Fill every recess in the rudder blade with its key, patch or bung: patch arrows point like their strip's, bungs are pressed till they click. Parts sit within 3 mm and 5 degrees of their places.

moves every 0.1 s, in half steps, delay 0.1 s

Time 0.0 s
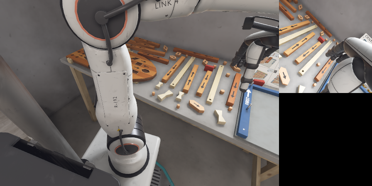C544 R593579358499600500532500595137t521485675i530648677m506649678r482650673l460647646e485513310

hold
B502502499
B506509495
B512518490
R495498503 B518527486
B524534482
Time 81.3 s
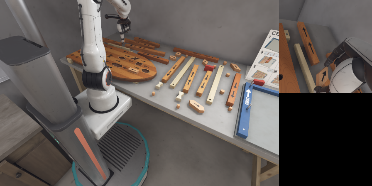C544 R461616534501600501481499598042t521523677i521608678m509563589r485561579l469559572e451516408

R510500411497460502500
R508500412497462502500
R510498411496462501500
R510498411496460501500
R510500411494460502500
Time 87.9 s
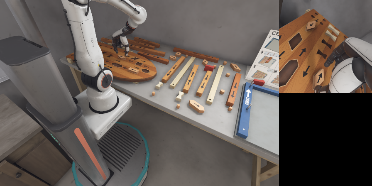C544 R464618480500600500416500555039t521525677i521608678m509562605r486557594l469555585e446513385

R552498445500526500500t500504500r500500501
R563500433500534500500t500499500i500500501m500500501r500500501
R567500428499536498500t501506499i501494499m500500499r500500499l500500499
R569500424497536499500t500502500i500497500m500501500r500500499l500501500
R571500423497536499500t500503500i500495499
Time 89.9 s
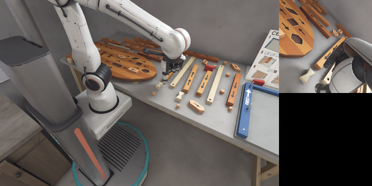C544 R534618406499600502528498596032t521530676i522604678m509562606r486557594l469555584e438514387

R571500426496538498500
R572500427496536498500
R572500427498536497500
R571502426498538497500
R567508431498536497500
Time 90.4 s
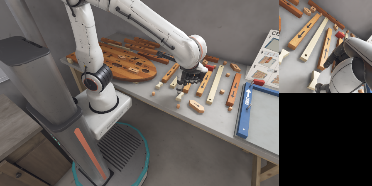C544 R553618385499600501560500580032t521530676i522604678m509562606r486557594l469555584e449513384

R559518441496530498500
R545528455496522498500
R525524476497514495500
R510514491
R502506499
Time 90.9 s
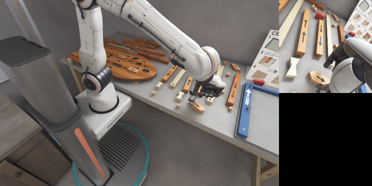C544 R568623369499600501580500560032t521530676i522604678m509562606r486557594l469555584e459514379

hold
hold
hold
hold
hold
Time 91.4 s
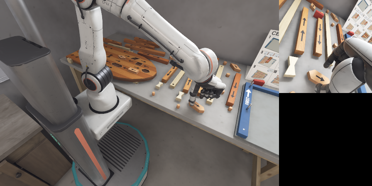C544 R569624369501600500580499560032t521530676i522604678m509562606r486557594l469555584e459514380

R498500504
hold
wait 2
R503508498t500504500i499495500
R507520496500502500500
R507528496t500504500i500494500
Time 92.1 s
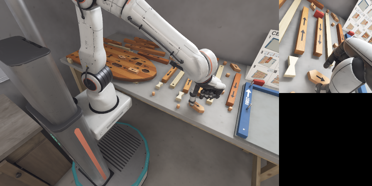C544 R569625369501600500580499560031t521531676i522603678m509562606r486557594l469555584e460514379

R503528498t500503500i500494500
R502526499500500500500t500503500i500494499
R500516500t500503500i500494499
R498506501t500503500i500495500
Rt500504500
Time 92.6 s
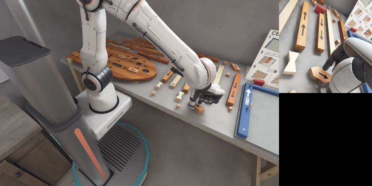C544 R570632368500600501580500559020t522537676i522593678m509562605r486557594l469555584e464515378

Ri500496500
Rt500504500i500495500
Rt499500500i500499500
Rt500505499i500495498m500500499r500500498l501501499
Rt500510498i501490497m500499495r500500496l501501496
R500490500t501514496i501487496r500500496
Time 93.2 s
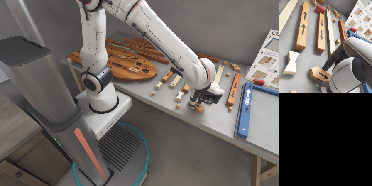C544 R570632368500600500580500559015t521539677i522590678m509562605r486557594l470555584e464515378

R498478501m500500495r500500496l501501496
R498456501t501514497i502487497m500500495r500500496l501501496
R496438505500504500500r500500496
R491436516500510500500m500500496r500501496l500501497
R486448529500518500500i502487496m500500496r499501496l500501497
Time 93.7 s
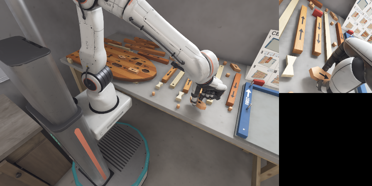C544 R570625368500600500581499559013t521541676i522589678m509562598r486557587l470557578e459514380

R479468543500528500500
R475488553500534500500m500500496r499501496l500501497
R472496555500534500500
R473498552500534500500m500501497r500502498l500501498
R475500548500532500500
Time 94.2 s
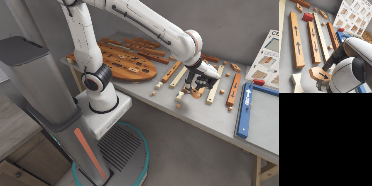C544 R565616378500600500592500538013t521541677i522588678m509562592r486558582l469559574e442513386

R477500545500528500500m500502498r500502499
R477498542501526502500
R478498539501526502500
R479498536500524500500
R477500537500524500500
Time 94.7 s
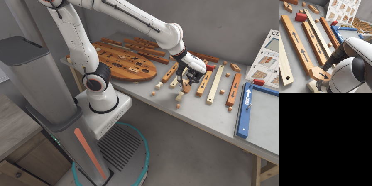C544 R558616391500600500600500508015t521541677i522588678m509564589r486560580l469559572e429515385

R477500537500526500500
R475500538501526502500
R474498540501528502500
R469500543501532502500
R465500548501536502500
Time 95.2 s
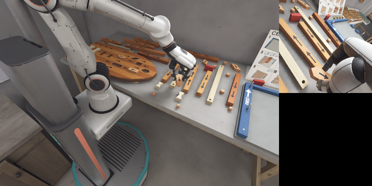C544 R552616401500600500599500486015t521541677i522588678m509564589r486560580l469559572e423516379

R461500550501538502500
R459502550499538503500
R455502547499538503500
R454502546499536503500
R451502545501536504500t502514496r499501499
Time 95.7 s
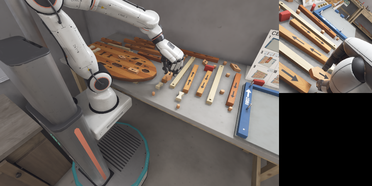C544 R541616415502600500587498450015t521541677i522588678m509564589r486560580l469559572e428516372

R448502545502538506500
R447504543502538506500
R444504542502536506500
R442504539502536506500
R439502539502538506500
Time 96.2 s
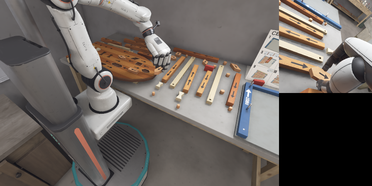C544 R527616427503600500564498423014t522541676i522589678m509564589r485561579l469559572e438514375

R436502538500538507500
R435502536500538507500
R434504538502538506500
R431502537502538506500
R430502533502538506500
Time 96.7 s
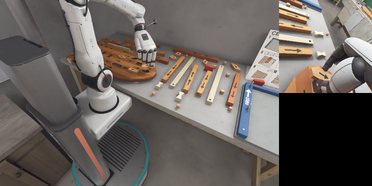C544 R510616438502600499533499405014t522541676i522589678m509564589r485561579l469559572e446513384

R428502532502538506500
R426502530502538506500
R426500530502538506500
R425500531502538506500
R422502531501538504500
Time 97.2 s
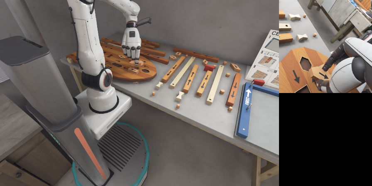C544 R491616447502600499497499400014t522541676i522589678m509564589r485561579l469559572e449513392

R421502529502538503500
R420500528503538505500
R421500527504538507500
R424504527504536507500
R438512523502530506500
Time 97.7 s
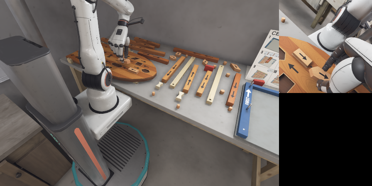C544 R469616455503600499462500407014t522541676i522589678m509564589r485561579l469559572e449514396

R455518516502522506500
R475516510503512505500
R491510504503506505500
R496504501503502505500
hold
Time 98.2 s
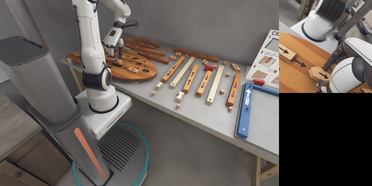C544 R459620459502600498447500415014t522541676i522589678m509564589r485561579l469559572e450514399

hold
R502500499
hold
hold
R501500497
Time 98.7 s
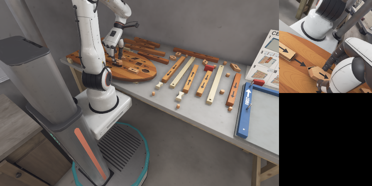C544 R459620459500600500447500415014t522541676i522589678m509564589r485561579l469559572e450514398

R502500496
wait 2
R501498497
hold
R498498494500502500500
R496498491
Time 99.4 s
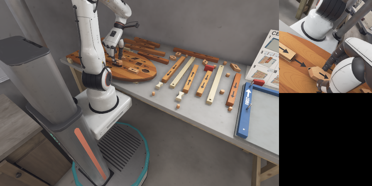C544 R459620458500600500447500415014t522541676i522589678m509564589r485561579l469559572e450514398

R497498488500502500500
R498498489
hold
hold
hold
R499502498
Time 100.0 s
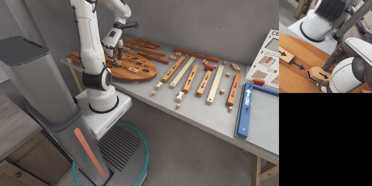C544 R458620456500600500446500416014t522541676i522589678m509564589r485561579l469559572e449514396

R499506498
R502508499
R502510499
R502508499
R501506497
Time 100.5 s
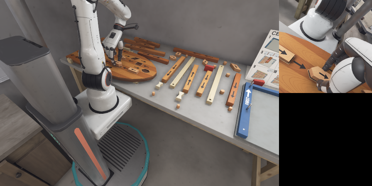C544 R458623457500600499446499416014t522541676i522589678m509564589r485561579l469559572e449514397

R501504497
R500504500
R500504500
R501504497
R501504497
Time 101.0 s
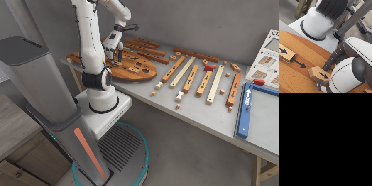C544 R458624457500600499446500416014t522541676i522589678m509564589r485561579l469559572e449514398

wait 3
R502500499t501507498i501493498
Rt500499500i500499500
Ri500501500
Rt500499500i500502500
Rt500499500i500503500
